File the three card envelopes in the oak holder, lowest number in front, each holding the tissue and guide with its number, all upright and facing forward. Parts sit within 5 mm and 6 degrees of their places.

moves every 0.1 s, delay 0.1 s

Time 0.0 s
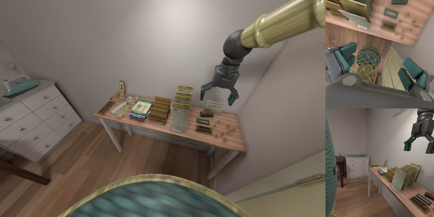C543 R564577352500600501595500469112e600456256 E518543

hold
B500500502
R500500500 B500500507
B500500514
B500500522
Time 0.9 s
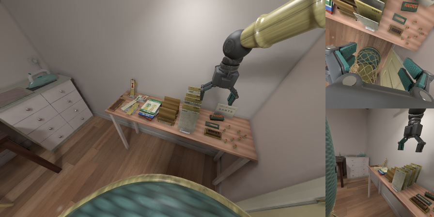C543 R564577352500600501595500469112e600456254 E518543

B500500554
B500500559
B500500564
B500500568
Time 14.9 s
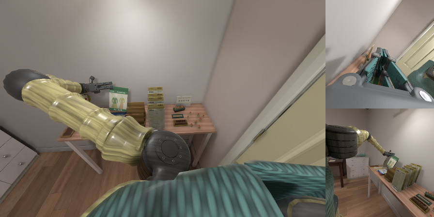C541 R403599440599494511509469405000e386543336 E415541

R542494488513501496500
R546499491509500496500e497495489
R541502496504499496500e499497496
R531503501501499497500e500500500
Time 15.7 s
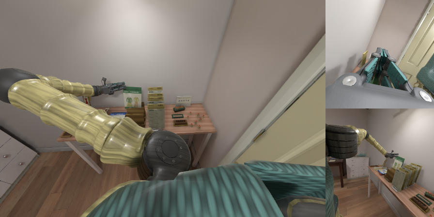C541 R428599436598485509507486401000e384541331 E415541

R505505502500501501500
R510512505
R510515505
R506514503
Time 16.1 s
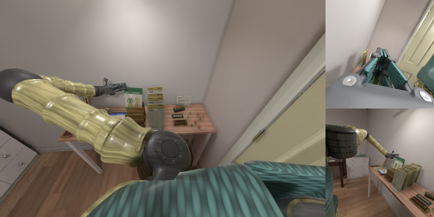C541 R430603437599486508506486401000e384544334 E415541

R504510501
R504507500
R506507500
R507507500e502500504
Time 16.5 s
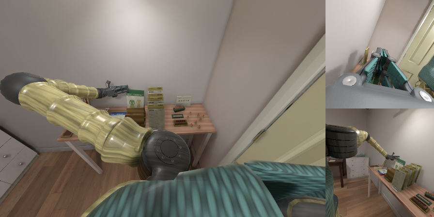C541 R432607438599486508506486401000e384547336 E415541

R506505501500499500500e501501503
R503503501500499499500e499505501
R498503499501499497500
R493505499501499494500
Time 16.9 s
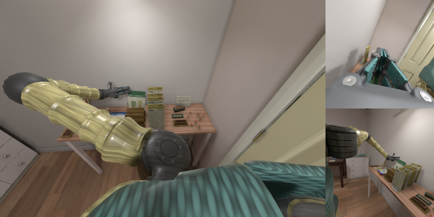C541 R434610439599486508506484401000e385548337 E415541

R490507499500499493500
R490508499500498493500
R491509498500499494500
R493510498500499496500
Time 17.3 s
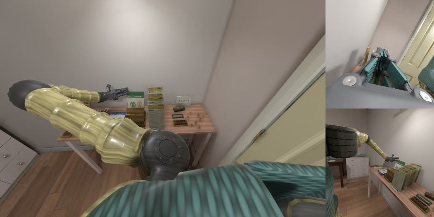C541 R430613438597477510506483402000e383557336 E415541

R496508498
R498506498
R500503498500500500500
R500500499
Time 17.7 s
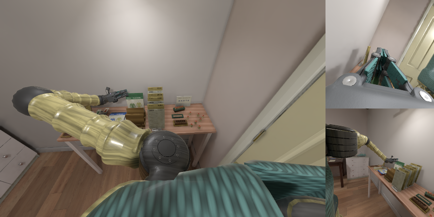C541 R428616438596474511506483402000e382560335 E415541

hold
hold
R500500499500500501517
hold
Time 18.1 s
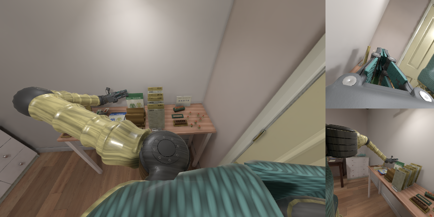C541 R428617438596474511506482402007e382560335 E415541

hold
R501499500500500500500
R494501499498500501500
R481505497494499502500e501494501
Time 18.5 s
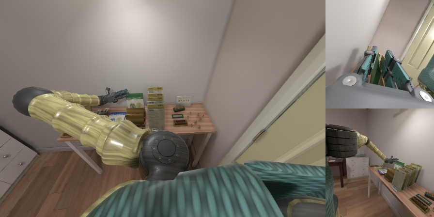C541 R425617437596476512507480402023e382560335 E415541

R468509496490499504500
R460513495486499506500
R459515496484498507500
R465515498483498507500
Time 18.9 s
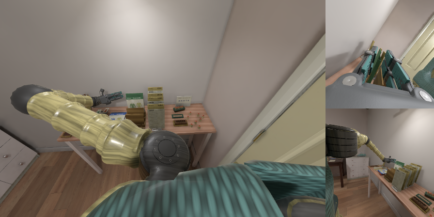C541 R410623436597486517511463408023e383557335 E415541

R473516499483498507500e505491508
R476517499483498507500e506491510
R477517499483498507500
R477517499483498508500
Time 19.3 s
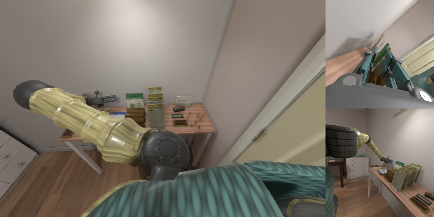C541 R398630436598501522519442421023e385554339 E415541

R477517499483498508500
R477516499483498507500
R477517499483498507500
R477517499483498507500
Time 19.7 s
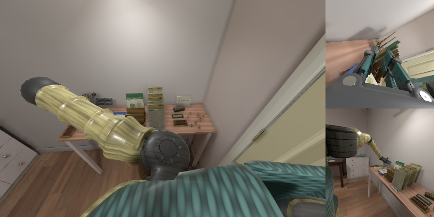C541 R388638436596518523529426439023e387554344 E415541

R478517500483498507500
R477517499483498508500
R477517499483498508500
R478516499483498507500e509511518
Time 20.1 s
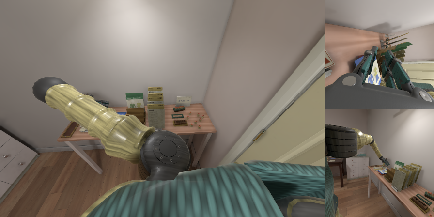C541 R377646436592534519539416461023e390558351 E415541

R481517499483498507500
R485519499483498507500
R495521500483498507500
R508522500483498507500
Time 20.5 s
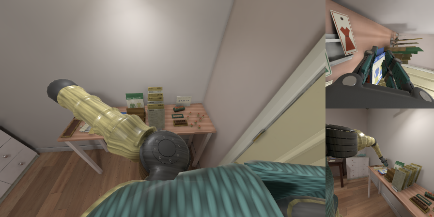C541 R371655436587549510550414489023e394563358 E415541

R519521500485498507500
R524518500489499506500
R518512499493499504500
R508505499
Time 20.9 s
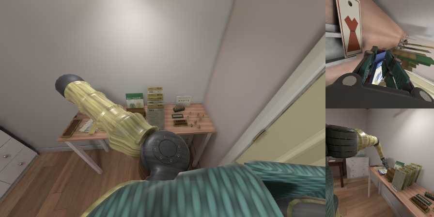C541 R379662436583556504556417502023e399559364 E415541

R501500500
R501499500500501500500
R502499500
hold
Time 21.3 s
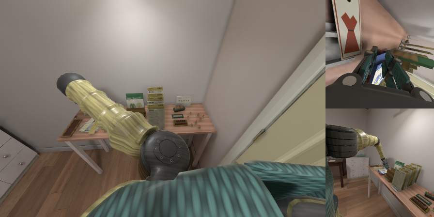C541 R379663436583556503556417502023e399559365 E415541

R502500499
R506503499
R510506500
R511507500500499500500
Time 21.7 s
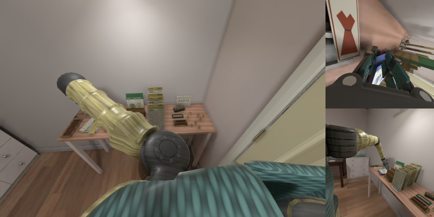C541 R382664436583556503556417502023e400559365 E415541

R510506500
R510505499
R508500500500500498500
R504493499500500496500e500501500
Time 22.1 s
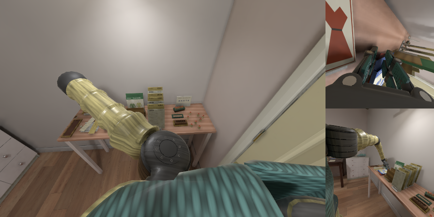C541 R386666436583555504555416503023e400558365 E415541

R501486499501500493500e498503498
R501480499501500490500
R502478499501500488500
R502478499501500488500
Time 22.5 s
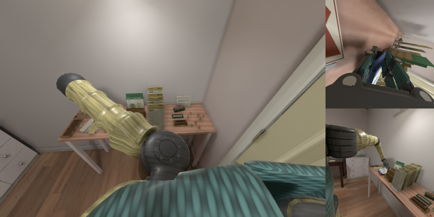C541 R387658436591541504541409502023e398560364 E415541

R502483500500500491500
R501491500
R500496499500500499477
R500498499
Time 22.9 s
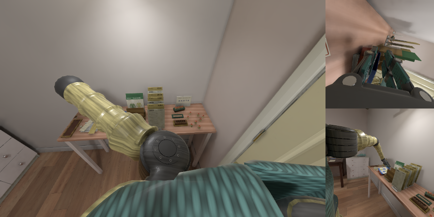C541 R387654436593536504536407502018e397561362 E415541

hold
hold
hold
hold
R499485498506502499500
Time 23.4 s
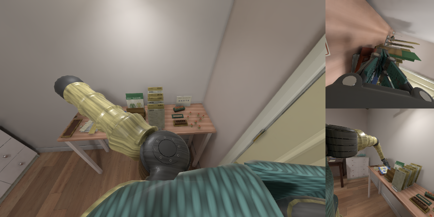C541 R387654436593536504536407502000e397561362 E415541

R498472497512503499500
R499464496515504499500
R502462495517506499500
R504464495517507500500e500472490
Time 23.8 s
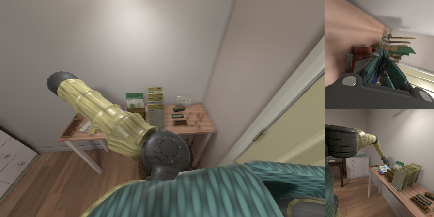C541 R387643435594534506534408482000e395551357 E415541

R506466495517507500500e502471491
R508468493517507501500
R508469489517508501500
R508470487517508501500
